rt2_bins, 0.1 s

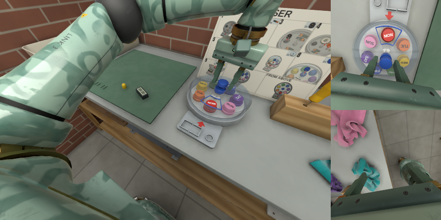R 359 -524 218, 0 0 -100, -100 -1 0, 110. L 599 39 109, 0 0 -100, 19 98 0, 44. Base. Head 32 50. Camera 237 40 331, 54 34 -77, 53 -85 0

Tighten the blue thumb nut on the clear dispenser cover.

0 128 128 128 128 128 128 0 128 127 128 128 128 169 152 128 128 128 128 128
